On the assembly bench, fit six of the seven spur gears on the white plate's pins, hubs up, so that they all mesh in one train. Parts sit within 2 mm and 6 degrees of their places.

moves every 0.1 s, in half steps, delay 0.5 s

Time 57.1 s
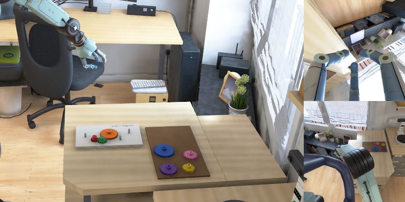C529 R451706694543582539560443556027t500479646i518511646m481511646e374603620

B492459534
B492459534
B492460534
B493460534
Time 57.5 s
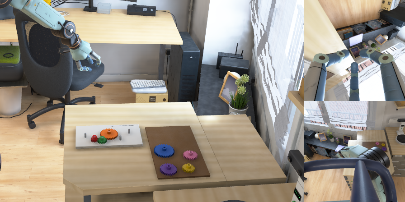C529 R446706687538582543554443562027t500479646i518511646m481511646e376603606

B493460533
B492460533
B492461532
B493462532
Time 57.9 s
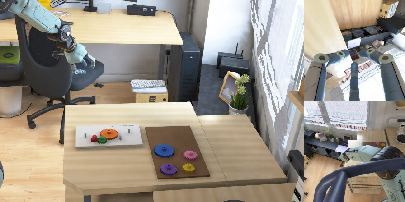C529 R440706680534582546547443567027t500479646i518511646m481511646e379603593

B493462532
B493462531
B493463530
B493465529
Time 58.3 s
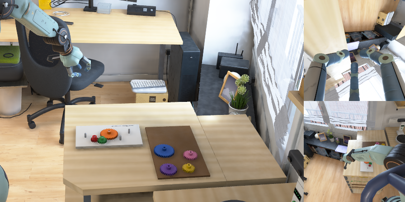C529 R436706673529582550540443571027t500479646i518511646m481511646e384603580

B493466529
B493466528
B494467527
B494469526
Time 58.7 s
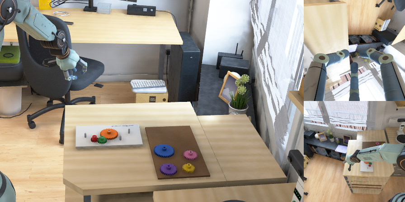C529 R433706666524582552533443575027t500479646i518511646m481511646e390603568

B494470525
B494471524
B495472523
B495474522
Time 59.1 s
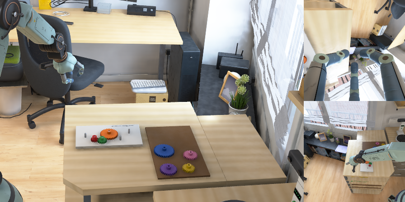C529 R430706659519582554526443577027t500479646i518511646m481511646e396603558

B495475520
B495477519
B495479518
B496480516
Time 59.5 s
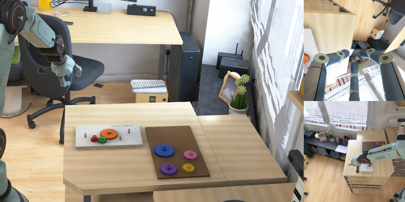C529 R428706653515582555521443579027t500479646i518511646m481511646e402603550

B496482515
B497484514
B497485512
B497487511
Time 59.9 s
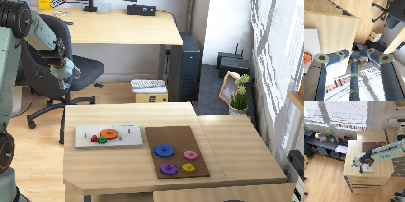C529 R427706648512582556516443580027t500479646i518511646m481511646e407603543

B498489510
B498490508
B498492506
B499494504
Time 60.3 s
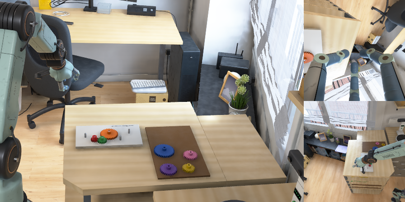C529 R427706645510582557512443581027t500479646i518511646m481511646e411603539

B499496503
hold
hold
hold
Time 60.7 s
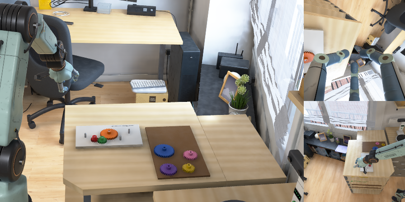C529 R427706643508582557510443581027t500479646i518511646m481511646e414603536

hold
hold
R514504500498500498500
R530508503495498494500
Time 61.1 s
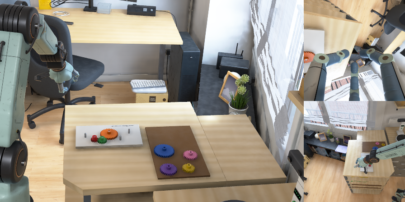C529 R427706642508582557510443581027t500479646i518511646m481511646e415603536

R551512504493498493500
R567516503491498491500
R584522499487496487500
R598526495484496486500
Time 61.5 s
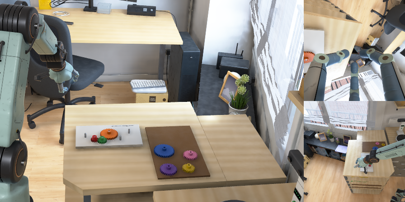C529 R428707642508582556510443582027t500479646i518511646m481511646e415603536

R604526493485494488500
R605526488485494488500
R603526483483494490500
R602528477483494490500
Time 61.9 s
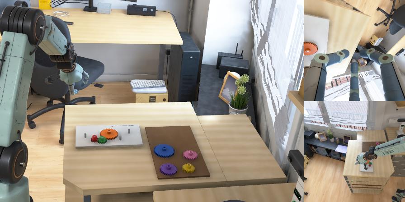C529 R442710642513585550504449586027t500479646i518511646m481511646e420606540

R600526473483494492500
R599526469483494494500
R599526465483492494500
R596526461485492496500
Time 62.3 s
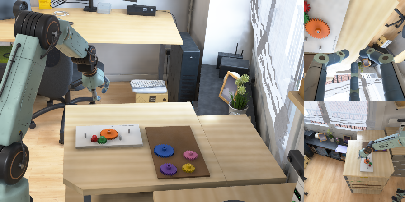C529 R465716639517590540495460592027t500479646i518511646m481511646e428612545

R594526455486492498500
R593526452484492498500
R591526448484492500500
R588526444486490500500
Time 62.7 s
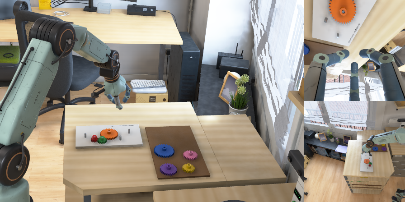C529 R487722632519594530488472595027t500479646i518511646m481511646e439618548

R586526440486490502500
R584524436486490502500
R581520433486490504500
R577514429489490505500
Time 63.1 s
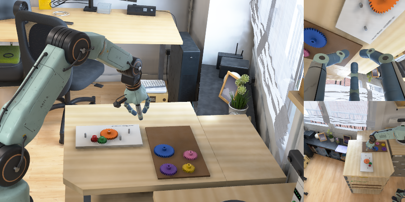C529 R507728621518596520482483597027t500479646i518511646m481511646e450624548

R572518426489490505500
R572524422489490505500
R564526427491490507500
R557524431493490507500
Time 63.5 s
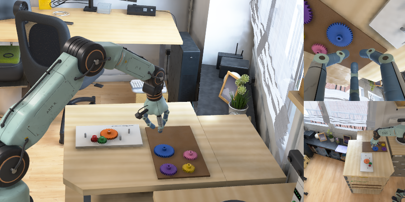C529 R526733607514598511474493596027t500479646i518511646m481511646e461631545

R546522439494492505500
R536518448496494504500
R527514457496494504500
R521510468
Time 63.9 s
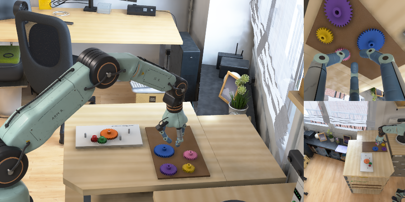C529 R541738590508600505467498594027t500479646i518511646m481511646e472638540

R512506481498498502500
R505504491
R502502498
hold
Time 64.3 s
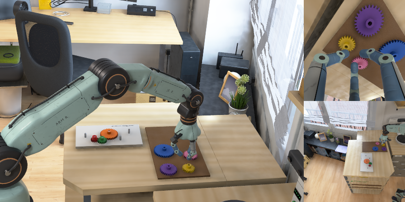C529 R549742578504600503461499592027t500479646i518511646m481511646e478643535

hold
R500510500
R500522500
R500528502
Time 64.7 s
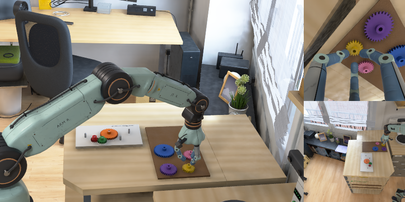C529 R551743575503600502460499592027t500479646i518511646m481511646e480644534

R500528502
R500520500
R500510500
R500504500
hold
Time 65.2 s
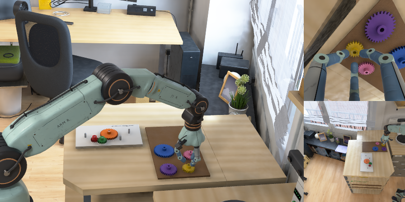C529 R551746575503600502461499592027t500479646i518511646m481511646e480646535

hold
R500502500t500505500i496498500m503498500
hold
R500502500t500505500i496498500m503498500
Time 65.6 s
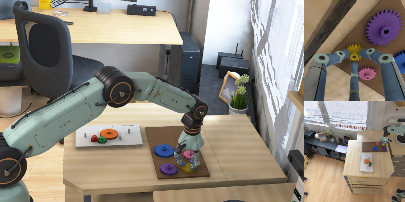C529 R551750575503600502461499592027t500479646i518511646m481511646e481648535

R500500500t500505500i496498500m504498500
R500490500t500505500i496498500
R498476500500498500500t500499500i500499500m504498500
R490460505500496500500i501499499m504498500
R479450512500494500500t500503499i498498499m501500500
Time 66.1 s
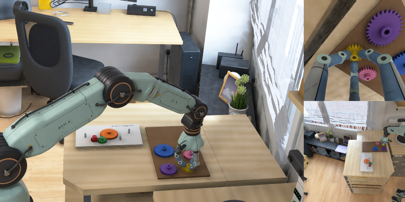C529 R551750575503600502461499592019t500484647i515509646m484509646e481648535

R454454525500490500500t500507498i493496497m504498498
R432460540500486500500t500509497i490495496m506496496
R417474549500484500500i490494495m507495495
R409488552498484500500m507495496
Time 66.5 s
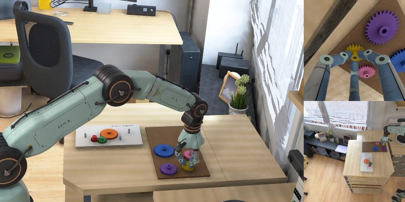C529 R550745576503600502459499591016t500484647i515508647m487507647e480645535

R409496554498482502500m507497496
R408500556500482502500m506497497
R409500554500484500500t500507497i490493495m507497497
R407500554500484500500t500506497i491494495m506497497
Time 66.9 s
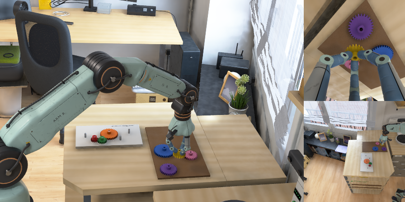C529 R537737584503600502451499587013t500487647i513508647m488507646e471634538

R409500554500482502500
R413500552500482502500
R417502549500484502500
R421506547500486502500
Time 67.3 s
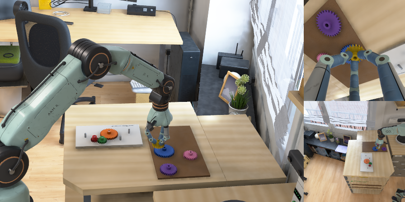C529 R517736596503600502440500580012t500487647i513508647m488507646e460628543

R434510539500488500500
R445514532500492500500
R460518522502496502500
R475520515m507498497
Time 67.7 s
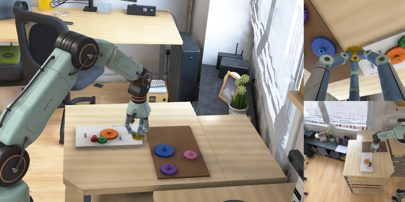C529 R497736607502600502430500571012t500487647i513508647m488507646e451625548

R489516507
R498510502
hold
hold
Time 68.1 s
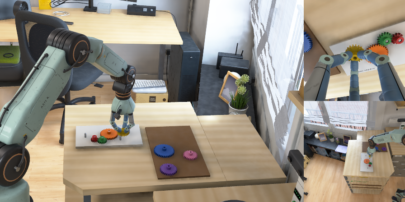C529 R485739615502600503425500567012t500487647i513508647m488507646e445626552

hold
R500502500500508500500
R502504502500520500500
R504508502500520500500
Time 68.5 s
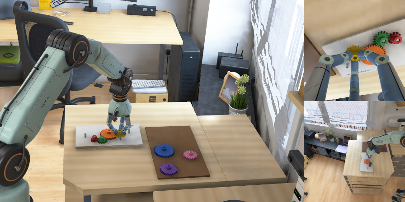C529 R484742616502600503425499567013t500487647i514508647m488508646e445627553

R502510500500512500500
R500510500
R500512500i490495495m506498498
R500512500
R500512500
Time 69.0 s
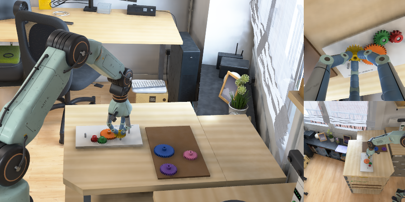C529 R484742616502600503432499573013t500487647i514508647m488508646e446628554

R500512500
R500512500
R500510500
R498510500
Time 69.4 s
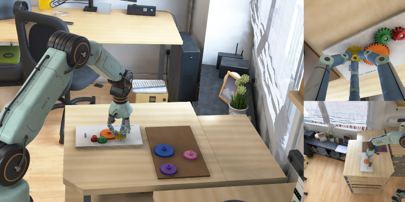C529 R484745616502600503434499575013t500487646i513508647m488508646e446629555

hold
hold
Rt499507497i490494495m508498496
Rt500503499i495497498m504499499
